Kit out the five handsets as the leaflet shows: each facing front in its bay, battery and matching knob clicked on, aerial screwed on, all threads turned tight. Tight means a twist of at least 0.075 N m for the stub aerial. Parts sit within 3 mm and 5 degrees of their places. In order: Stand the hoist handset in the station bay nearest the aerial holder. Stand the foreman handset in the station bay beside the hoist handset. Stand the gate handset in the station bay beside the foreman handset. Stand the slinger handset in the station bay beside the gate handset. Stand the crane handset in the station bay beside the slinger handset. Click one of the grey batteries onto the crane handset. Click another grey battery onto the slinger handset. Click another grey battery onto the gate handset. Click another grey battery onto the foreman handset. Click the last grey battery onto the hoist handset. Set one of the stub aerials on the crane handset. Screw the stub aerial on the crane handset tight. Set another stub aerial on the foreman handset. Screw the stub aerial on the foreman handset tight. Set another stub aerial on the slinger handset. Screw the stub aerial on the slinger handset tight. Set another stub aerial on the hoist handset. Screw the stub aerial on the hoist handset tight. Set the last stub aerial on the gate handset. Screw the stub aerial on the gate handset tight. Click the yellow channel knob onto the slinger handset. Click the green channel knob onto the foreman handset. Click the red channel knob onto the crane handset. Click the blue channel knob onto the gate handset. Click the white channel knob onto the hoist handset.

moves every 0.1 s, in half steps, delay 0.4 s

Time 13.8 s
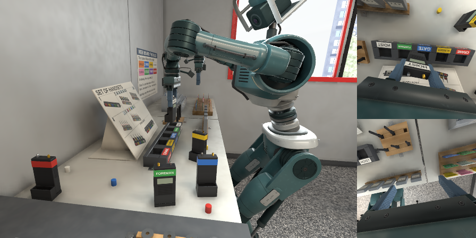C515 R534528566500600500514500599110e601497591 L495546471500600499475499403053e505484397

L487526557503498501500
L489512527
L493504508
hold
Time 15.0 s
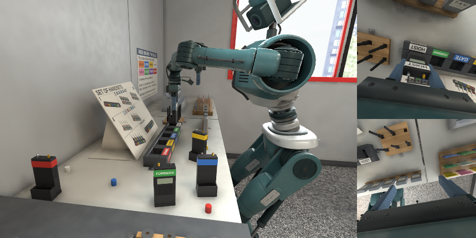C515 R534528566500600500514500599110e601497591 L495557504499600499487499401053e510492432

L502524499
L500520500
L500514500
L500506500
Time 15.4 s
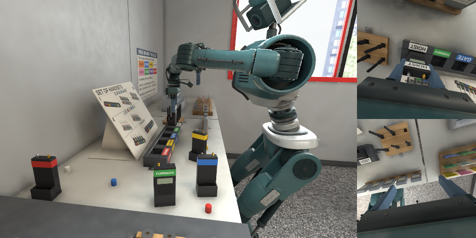C515 R534528566500600500514500599110e601497591 L494561504499600499487499401053e510495432

hold
hold
L500502500500500500513
hold
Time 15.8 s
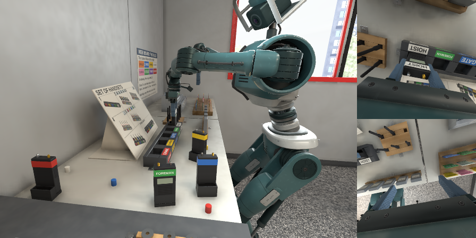C515 R534528566500600500514500599110e601497591 L494566504499600499487498401053e510497433

hold
hold
L500482500e501484502
L500454500e501468497
L499422498e501456493
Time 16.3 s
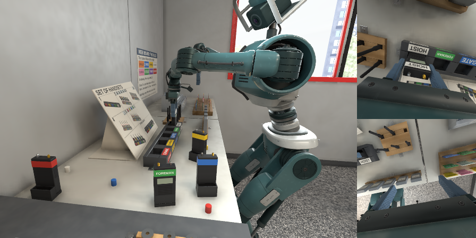C515 R534528566500600500514500599110e601497591 L494566504499600499486499401065e510497432

L497396495500502500500e502446490
L498386481500504500500e501440478
L499388461499508498500e497440460
L497408433499516498504
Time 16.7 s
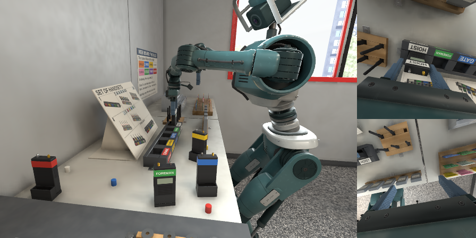C515 R534528566500600500514500599110e600498591 L494561504498600499486499401066e510494432

L497434404500524500500
L498462382500528500500
L498486373500530500500e490490374
L499502370497532499500e500500372
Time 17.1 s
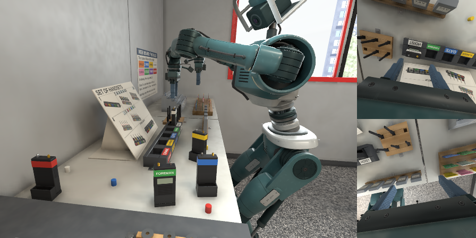C515 R534528566500600499514500599110e601497591 L494537499499600499483499401066e510481427

L498512368497532499500e508512375
L496518369499532498500e519518374
L498522368499530498500
L499524370497530499500
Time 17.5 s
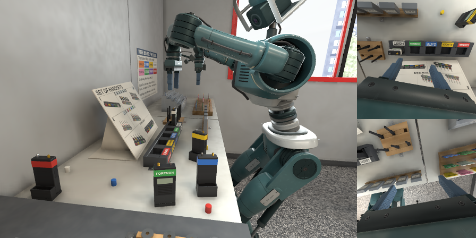C515 R534528566500600499514500599110e601497591 L494527475499600500464499407070e507476402

L499528370498532501500
L499530370498532501500
L498530373497530499500e568528400
L498530373497530499500e574526413
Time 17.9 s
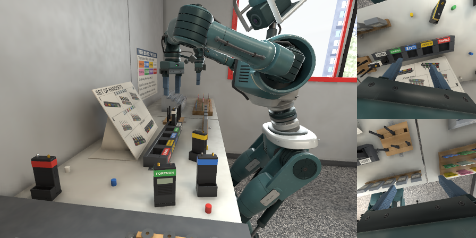C515 R534528566500600499514500599110e601497591 L494530447499600500443499418070e511480374

L498532373499530498500e581532418
L498534373499530498500e585532427
L498534373498530501500
L499532375498530501500
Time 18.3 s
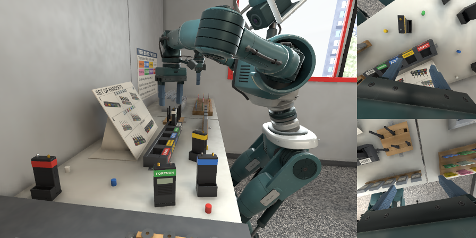C515 R534528566500600499514500599110e601497591 L494536418499600500425499434070e524487350

L499532375497530499500
L498534377497530499500
L498534382498528501500
L498532402498524501500
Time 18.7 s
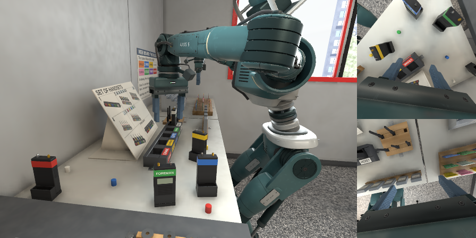C515 R534528566500600499514500599110e601497591 L494544390500600500412500453070e543494333

L499528432498518501500
L498520463
L500508485
L499500498500502500500
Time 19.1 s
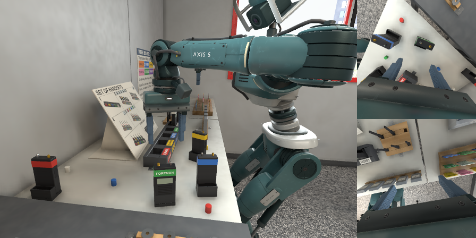C515 R534528566500600499514500599110e601497591 L494551363500600500403500474070e559498326

hold
hold
L499532503499502498500
L501562506499504498500
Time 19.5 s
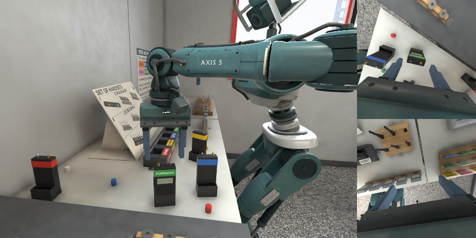C515 R534528566500600500514500599110e601497591 L494556353500600500402500482070e563499325

L500568504
L501556502
L500532500
L500510500
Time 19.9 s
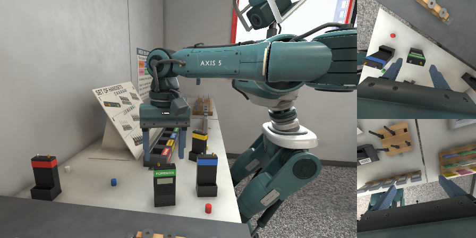C515 R534528566500600500514500599110e601497591 L494558354501600500401500483070e563500325

hold
L501500502501500502460
L500500500500500500460
L500500500500500500460
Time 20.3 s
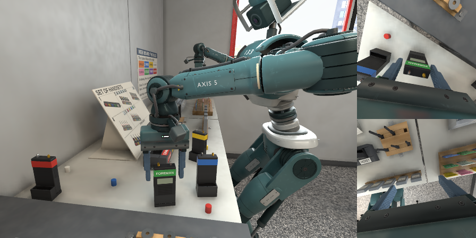C515 R534528566500600500514500599110e601497591 L494570354501600499401501484070e561501325

L500500500500500500460
L500500500500500500490
L500500500500500500490
L500500500500500500490
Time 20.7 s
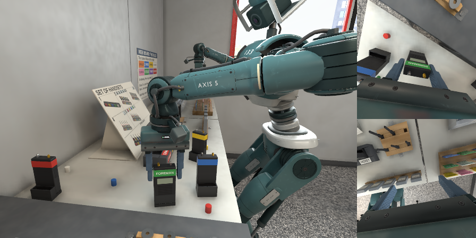C515 R534528566500600500514500599110e601497591 L494570354501600499401500484057e561501325

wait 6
L499474507500498500500
L499450522500494500500
L499440555500486500500
L499442587500476500500
Re500502500 L498454609500468500500e445484519
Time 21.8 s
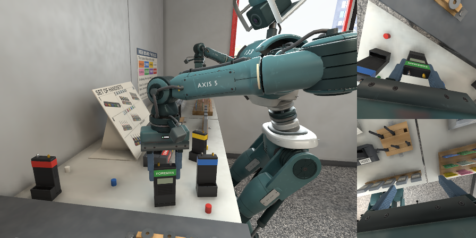C515 R534528566500600500514500599110e601497591 L494570354501600499401501484053e561501325

L499466620502466499500e429478529
L499472622502464499500
L500480623500464500500
L498484624501464502500
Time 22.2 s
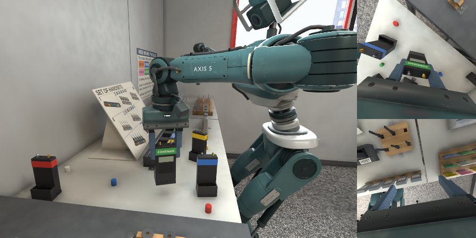C515 R534528566500600500514500599110e601497591 L494558366500600499404500474053e557499327

L498488624503464501500
L499490626502464499500e415482577
L499492626502462499500e419482586
L498496624500462500500e427484594
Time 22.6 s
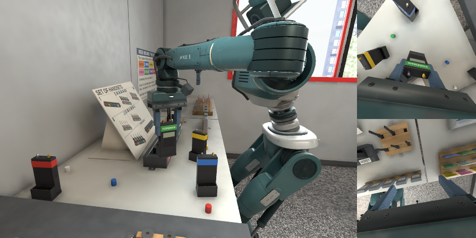C515 R534528566501600500514500599110e600498591 L493552392500600499414500449053e540495335

L500498623502464499500e435490601
L499500626503464501500e443492606
L499502626501464502500e452496611
L498506624500464500500e462498617
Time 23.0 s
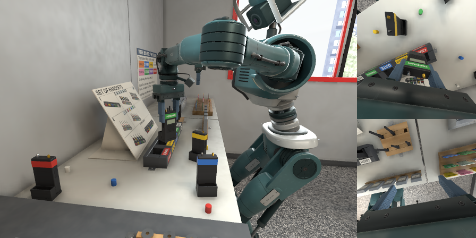C515 R534528566500600500514500599110e601497591 L493550420500600499432499427053e521492352

L498508624502464499500e473502616
L499514620501464502500e483508614
L498520609501466502500e492512610
L497526583503476501500e499516578
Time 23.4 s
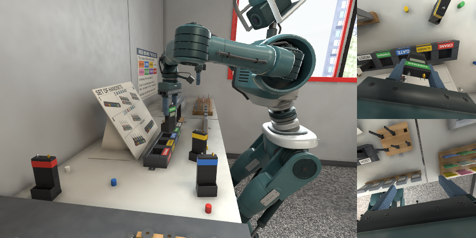C515 R534528566500600500514500599110e601497591 L492550448500600498454498411053e508490376

L498526552503484501500e501514550
L497518521
L498506505
L497500499500500500500
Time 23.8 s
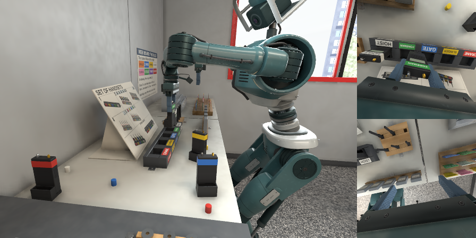C515 R534528566500600500514500599110e601497591 L492553474500600498479498402053e504491402

L499498498
L500500500
L500504500
L498512501
